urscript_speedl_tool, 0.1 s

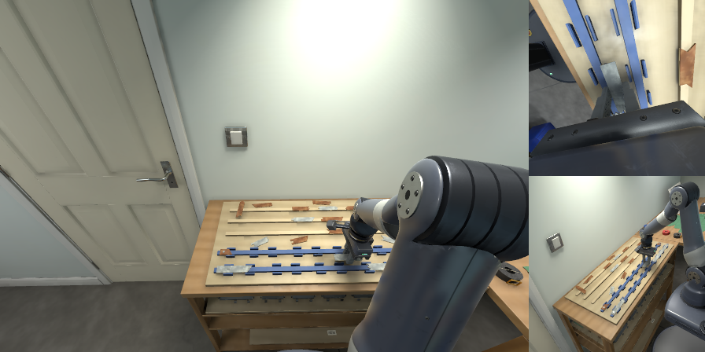R 290 618 373, 0 100 1, 0 -1 100, 23. Base. Camera 674, 0 59 81, 100 0 0

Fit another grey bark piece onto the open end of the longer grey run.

speedl(in_tool([-0.059, -0.060, 0.016, 0.00, 0.00, 0.00]), a=5)
rq_move(217)
set_base([0.000, 0.000, 0.00])
